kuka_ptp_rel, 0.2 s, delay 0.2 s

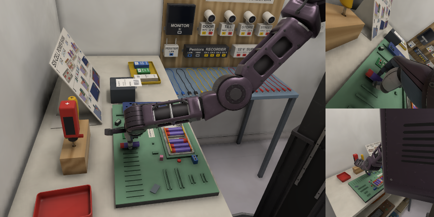R joints 38 6 45 44 -62 -75 93, 446 -440 36, -1 0 -100, -47 -88 1, 5, tips 13 26 104, 13 52 105, 6 37 55, -8 33 50, -18 34 45. Torso joints 870. Base. Camera 778 101 603, -55 -63 -55, -78 62 7

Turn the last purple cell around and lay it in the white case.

PTP_REL {A1 -1.26, A2 -2.40, A3 1.52, A4 6.47, A5 -0.44, A6 0.59, A7 -6.33}
GRIP(0.0)
SET_middle({middle_x 0.0, middle_y 1.0, middle_z -1.5})
SET_ring({ring_x 0.0, ring_y 1.0, ring_z -1.6})
SET_little({little_x -0.2, little_y 1.0, little_z -0.5})
